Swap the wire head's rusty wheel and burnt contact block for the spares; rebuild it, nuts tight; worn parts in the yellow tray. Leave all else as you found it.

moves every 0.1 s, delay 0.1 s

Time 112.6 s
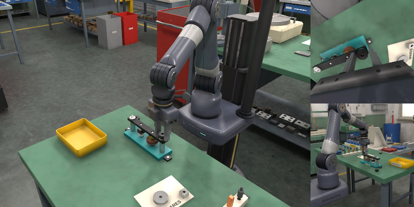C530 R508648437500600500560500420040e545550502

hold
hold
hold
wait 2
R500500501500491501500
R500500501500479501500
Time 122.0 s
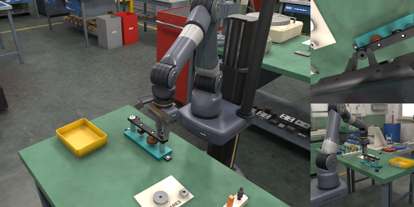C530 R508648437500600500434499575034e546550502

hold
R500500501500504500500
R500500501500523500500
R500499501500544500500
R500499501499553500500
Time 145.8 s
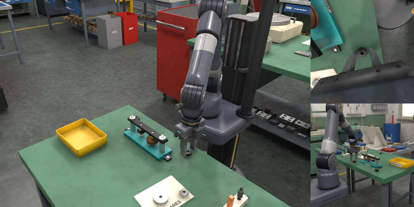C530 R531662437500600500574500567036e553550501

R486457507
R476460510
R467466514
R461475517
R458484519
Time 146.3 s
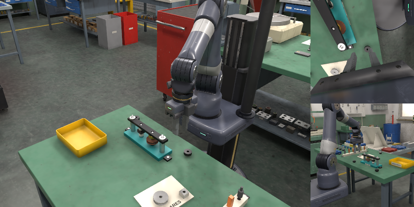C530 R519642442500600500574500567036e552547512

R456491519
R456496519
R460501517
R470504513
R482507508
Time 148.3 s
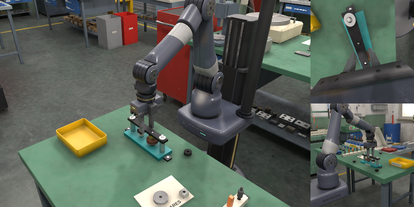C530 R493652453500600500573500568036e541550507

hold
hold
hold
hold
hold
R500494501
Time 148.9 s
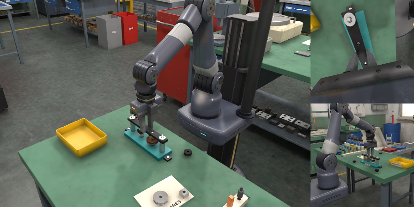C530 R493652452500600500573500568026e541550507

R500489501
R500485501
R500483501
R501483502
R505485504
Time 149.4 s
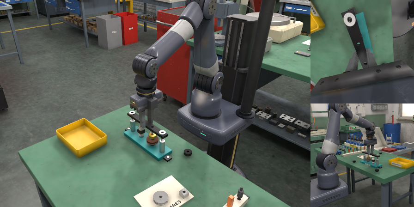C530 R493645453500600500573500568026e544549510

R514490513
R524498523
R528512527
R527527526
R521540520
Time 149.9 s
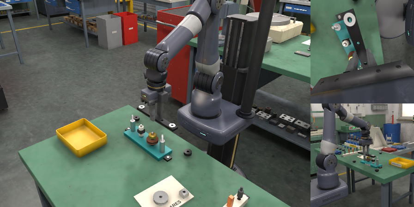C530 R505649464500600500573500568026e552545519

R512545511
R505540505
R502529502
R501518501
R500510500
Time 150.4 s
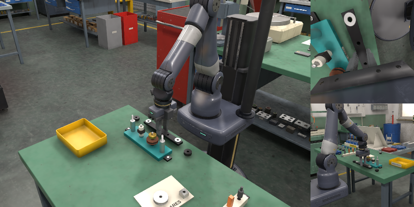C530 R508667467500600500573500568026e546547512

hold
R500500501
hold
hold
R500500501500500500510
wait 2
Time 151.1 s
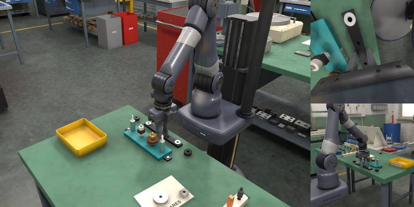C530 R508668467500600500573500568032e546548511

hold
R500497500
R500491500
R500480500500500500506
R499469499
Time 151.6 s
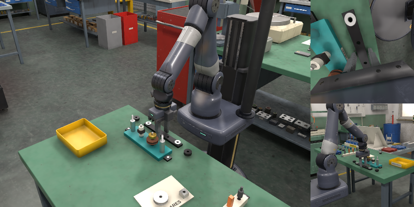C530 R508666467500600500573500568036e548547514

R496461492
R492460483
R487467474
R482479466
R482491464
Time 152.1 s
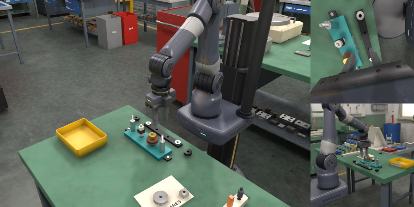C530 R505648460500600500573500568042e551546517

R486501470
R491507482
R496509493
R499507499
hold
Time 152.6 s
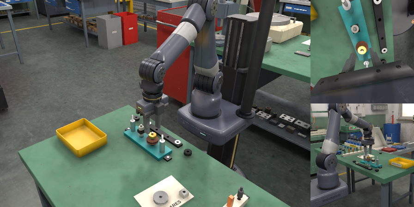C530 R499649446500600501573499568042e543550506

hold
hold
R500503501
R500508501
R500511501
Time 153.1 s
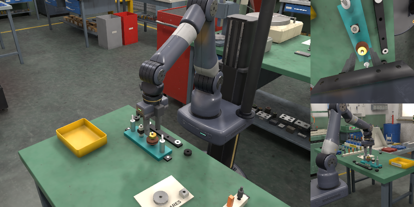C530 R499650446500600500573500568042e543550506

R500511501
R500508500
R500505500
hold
hold
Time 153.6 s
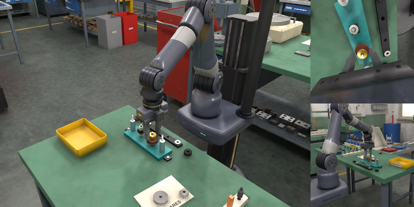C530 R499655446500600501573500568042e542551504

R500499501499500500460
R500499501499500500460
R500500501500500500460
R500500501
hold
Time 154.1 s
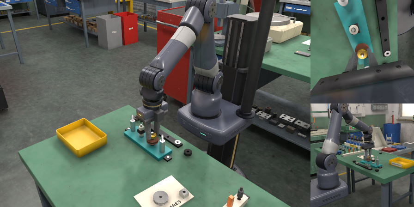C530 R499655446500600500573500568029e542551504

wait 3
R500494501
R500487501
R499482500
R498481497
R492486486
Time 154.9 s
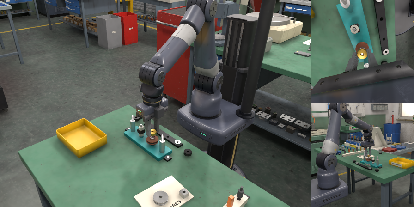C530 R499650446500600500573500568029e543550506

R485494475
R480507467
R479518464
R484531472
R489540482
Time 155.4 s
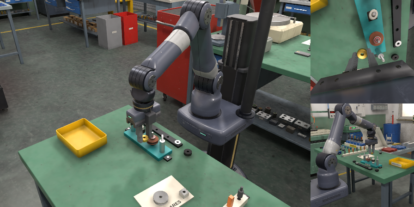C530 R491650432500600501573499568029e536556495

R495535492
R498526498
R500516501
R500509501
R500503501
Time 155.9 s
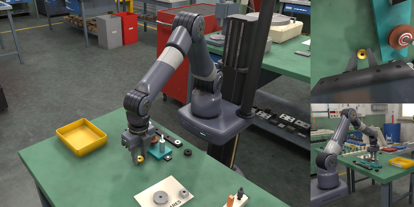C530 R488667427500600500573500568029e530563486

hold
hold
R501499501500500500514
hold
hold
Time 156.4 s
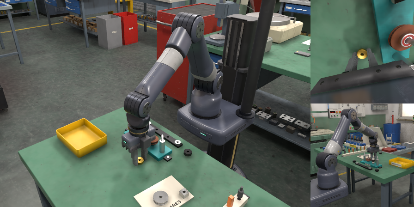C530 R488668427500600500573500568034e529564485

hold
R500496501500500500492
R500491501
R500481502
R501469504
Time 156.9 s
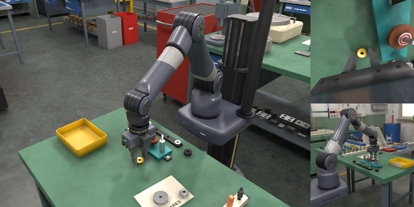C530 R488666427500600500573500568035e530563486

R505462510
R510459517
R515467526
R520478535
R520491535
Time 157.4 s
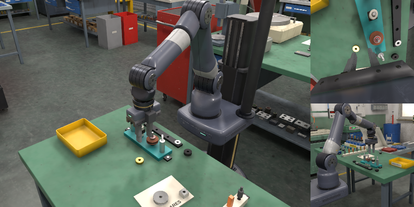C530 R493647436500600500574500568035e537554497

R516501528
R510507517
R504508507
R501507502
hold
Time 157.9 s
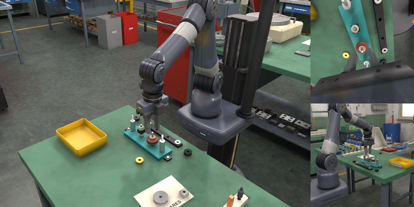C530 R499649446500600500573500568035e544549506

hold
hold
R500505501
R500511501
R500515501
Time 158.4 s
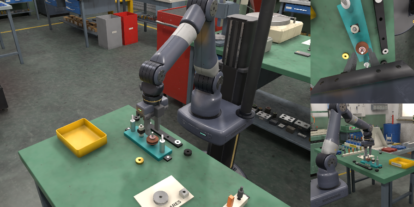C530 R499652447500600500573500568035e543550505

R500516500
R500512500
R500506501
R500502501
hold
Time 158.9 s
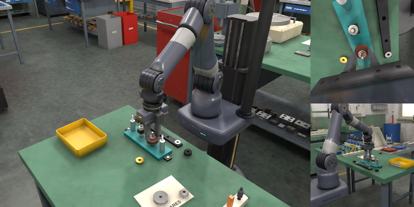C530 R499657446500600500573500568035e541551503

hold
R500500501500500500466
hold
hold
hold
hold
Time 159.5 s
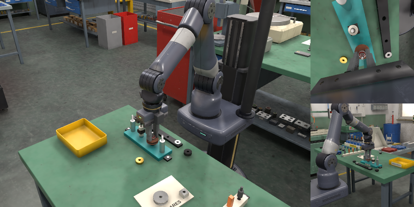C530 R499657446500600500573500568021e541551503

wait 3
R500495500
R500489500
R500484501
R500482501
R500479501
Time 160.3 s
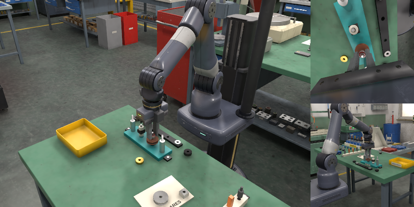C530 R499654447500600501573500568020e542550505

R500479500
R498482499
R494486498
R484494491
R473502484
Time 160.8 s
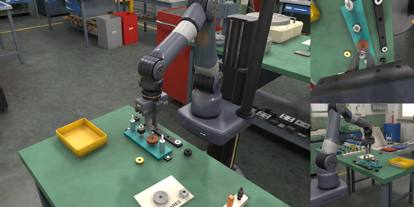C530 R497644445500600500573500568020e542550505

R466514480
R468525480
R476535485
R486540492499500501500
R494536497
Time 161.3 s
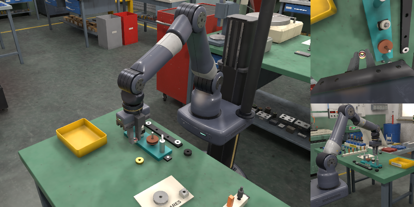C530 R482655436501600501573499568020e531558494

R499527500
R500517501
R500508501
R501503501
hold
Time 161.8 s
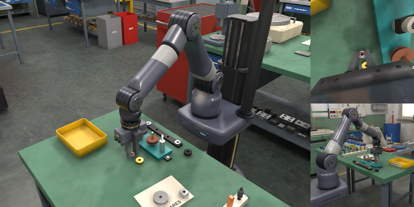C530 R481668435500600500573500568020e526563489

hold
hold
R500499501500500500514
hold
hold
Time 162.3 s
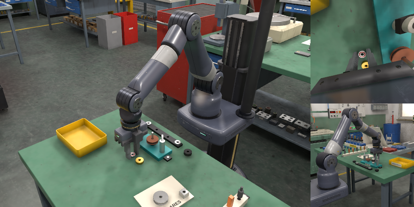C530 R481669435500600500573500568034e526563489

hold
R500497501500500500524
R500491501
R501481501
R503469502
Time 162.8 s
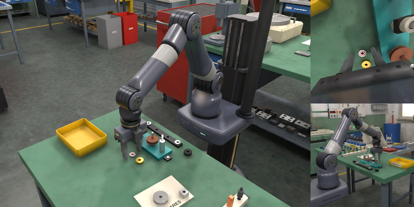C530 R481666435500600500573500568057e527562490

R508461506
R516460511
R525466516
R532477521
R532490521
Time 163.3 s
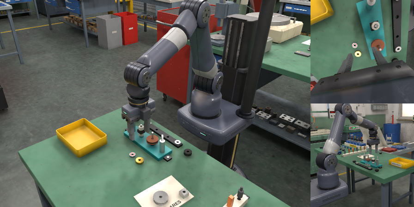C530 R489647440499600500573500568058e536554499

R526500517
R517506511
R507509505
R501507502
hold
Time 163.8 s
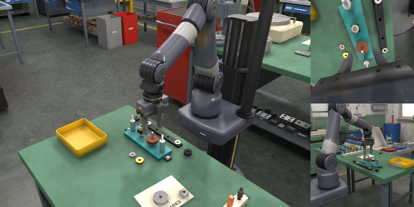C530 R499649446500600500573500568058e544549507

R500500501
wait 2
R500504500
R500509500
R500515501
R500518501
